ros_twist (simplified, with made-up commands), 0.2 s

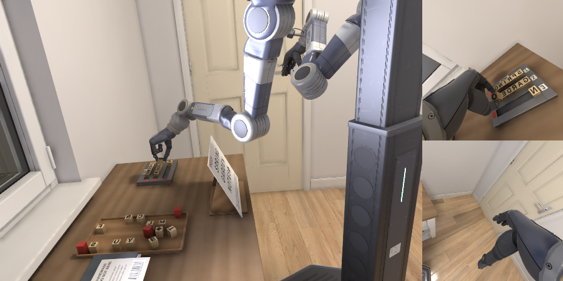R 422 -165 334, 0 0 -100, 100 0 0, 96, tips 15 -12 123, 21 106 124, 4 106 125, -13 107 122, -28 104 102. L 522 434 87, 5 12 -99, -49 -86 -13, 7, tips 15 -31 124, 15 -61 125, 7 -45 63, -10 -42 56, -22 -42 51. Base. Camera -587 724 550, 85 -40 -34, -46 -88 -10

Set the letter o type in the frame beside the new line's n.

right_twist: {linear: {x: 0.000, y: 0.000, z: 0.000}, angular: {x: 0.00, y: 0.00, z: 0.00}}
right_gripper: {position: 0.096}
right_thumb: {thumb_x: 0.000, thumb_y: 0.000, thumb_z: 0.000}
right_index: {index_x: 0.000, index_y: 0.000, index_z: 0.000}
right_middle: {middle_x: 0.000, middle_y: 0.000, middle_z: 0.000}
right_ring: {ring_x: 0.000, ring_y: 0.000, ring_z: 0.000}
right_little: {little_x: 0.000, little_y: 0.000, little_z: 0.000}
left_twist: {linear: {x: 0.163, y: -0.154, z: -0.045}, angular: {x: 0.05, y: -0.06, z: 0.05}}
left_gripper: {position: 0.000}
left_thumb: {thumb_x: 0.000, thumb_y: 0.000, thumb_z: 0.000}
left_index: {index_x: 0.000, index_y: 0.000, index_z: 0.000}
left_middle: {middle_x: 0.000, middle_y: 0.000, middle_z: 0.000}
left_ring: {ring_x: 0.000, ring_y: 0.000, ring_z: 0.000}
left_little: {little_x: 0.000, little_y: 0.000, little_z: 0.000}
cmd_vel: {linear: {x: 0.000, y: 0.000}, angular: {z: 0.00}}
